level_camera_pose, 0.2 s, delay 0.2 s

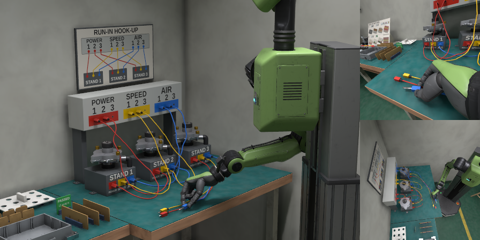R 20 711 1899, -38 75 -54, -81 1 58, 1, tips 16 35 124, 16 58 125, 7 44 68, -10 41 59. Base. Camera 733, 0 21 98, 100 1 0
R505678725462575446419501558001t500500500i500500500m500500500r500500500 B500500500

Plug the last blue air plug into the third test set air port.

R501667738466580451423507564000t501511496i502489496m500500496r500501497
